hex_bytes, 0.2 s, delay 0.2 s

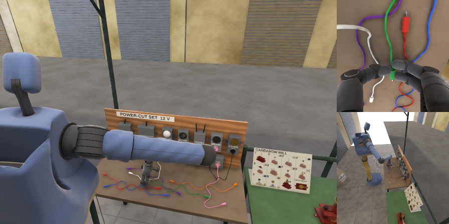R -178 1167 1131, -13 99 4, -25 0 -97, 3, tips 0 -15 158, 15 7 160, -15 14 160. Base. Camera 1197, -1 46 89, 100 1 0

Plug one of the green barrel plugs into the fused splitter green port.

95E7925CE8607FBA3FFFF80081A7F48007E57F48007E47F5800800800
